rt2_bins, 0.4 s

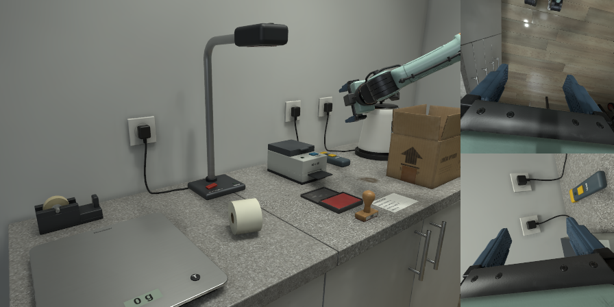R 7 -664 257, -47 -81 -35, 5 37 -93, 94. L 297 -5 303, 0 0 -100, 0 100 0, 94. Camera 936 14 403, -53 -80 -28, -83 56 -1

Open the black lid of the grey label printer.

0 182 116 99 115 118 183 0 128 128 128 128 128 128 0
